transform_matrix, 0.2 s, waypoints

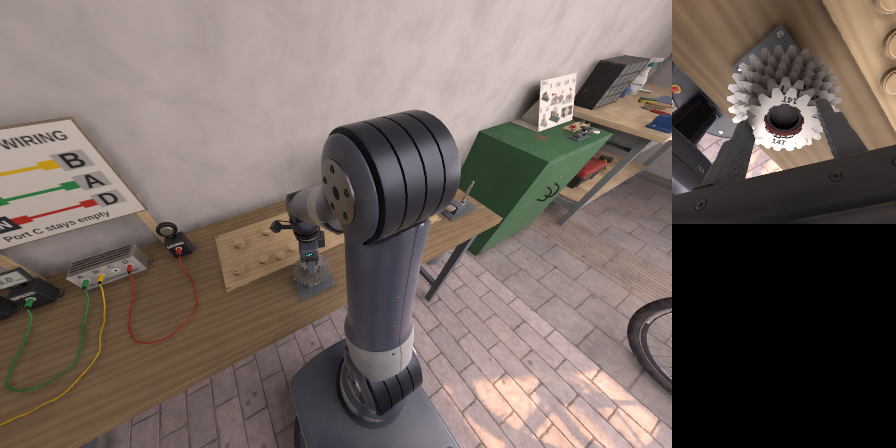R 393 8 122, 0 0 -100, 95 -32 0, 60. Base. Camera 12 117 688, 62 -31 -72, -45 -89 0
matrix: 0.323 0.946 0.002 0.393 0.946 -0.323 0.000 0.008 0.000 0.002 -1.000 0.122; gripper: 0.060
base: 0.000 0.000 0.000

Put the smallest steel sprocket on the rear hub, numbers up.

matrix: 0.325 0.946 0.001 0.393 0.946 -0.325 -0.001 0.009 0.000 0.001 -1.000 0.121; gripper: 0.050
